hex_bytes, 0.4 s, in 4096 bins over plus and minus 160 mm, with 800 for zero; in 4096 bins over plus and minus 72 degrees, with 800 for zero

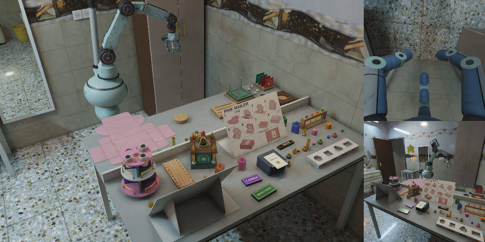R -109 964 2440, -1 100 -1, -8 1 100, 49, tips 0 -32 147, 28 16 147, -28 16 146. Base. Camera 1271, -2 56 83, 100 4 0

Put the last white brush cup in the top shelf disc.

800800800800800800A89800800800800800800800800800E196FC6DA
